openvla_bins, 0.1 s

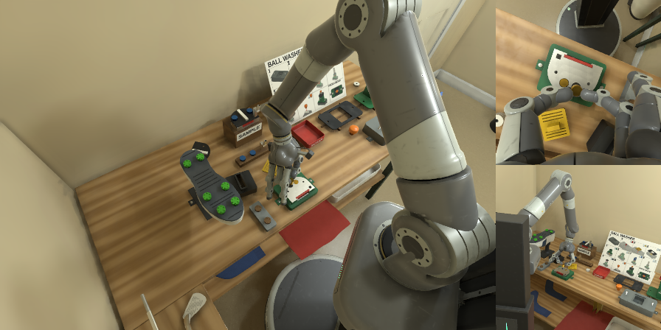R 155 56 958, 23 77 59, -61 59 -53, 12, tips 0 -21 158, 30 95 176, 0 14 161, -30 95 177. Base. Camera 875, 0 -59 -81

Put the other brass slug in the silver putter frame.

128 129 129 128 128 128 0 128 128 128 128 128 128 128 128 128 128 128 128 128 128 128
